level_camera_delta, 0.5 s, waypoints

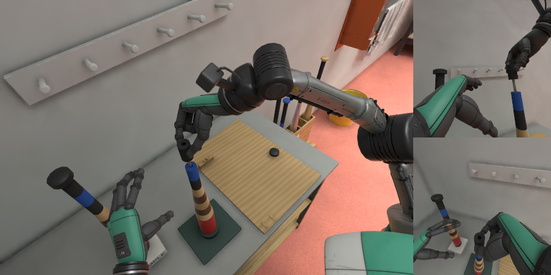R -83 343 285, -41 84 -36, -64 1 77, 11, tips 15 28 124, 16 63 125, 6 45 63, -10 43 56, -22 42 51. L -164 427 223, 21 44 87, 46 75 -48, 96, tips 15 12 123, 21 -106 124, 4 -106 125, -13 -107 122, -28 -104 102. Base. Camera 839, -9 75 66, 99 11 0

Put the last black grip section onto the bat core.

R500540500500500500489t502518495i502483494m500500500r500499500l501499500 L500500501i500500500m500500500 B500500500
